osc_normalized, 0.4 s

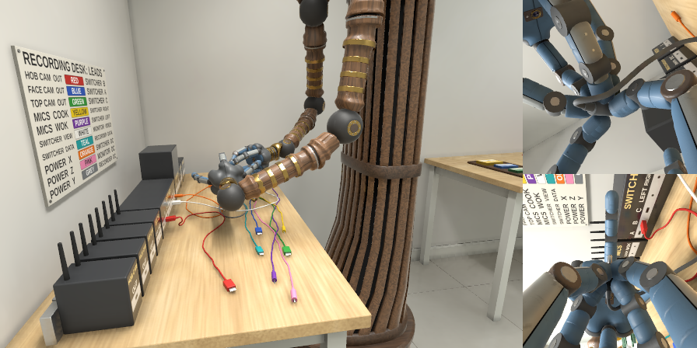R 485 20 168, 86 49 -13, -43 56 -71, 3, tips 0 -9 179, 12 0 181, 1 14 178, -17 -2 177. L 507 24 165, 2 -100 7, -14 -7 -99, 7, tips 0 13 161, 128 0 172, -1 -14 161, -116 0 177. Base. Camera 535 1170 436, -14 -96 -25, -99 15 -3

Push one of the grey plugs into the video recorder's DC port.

[0.000, 0.000, 0.000, 0.000, 0.000, 0.000, 1.00, 0.000, 0.022, -0.011, -0.030, -0.006, -0.022, -0.003, -0.023, -0.013, 0.023, -0.001, -0.016, 0.000, 0.000, 0.000, 0.000, 0.000, 0.000, 1.00, 0.000, -0.003, 0.007, 0.000, 0.000, 0.000, 0.000, 0.000, 0.000, 0.000, 0.000, 0.000, 0.000, 0.000, 0.000]
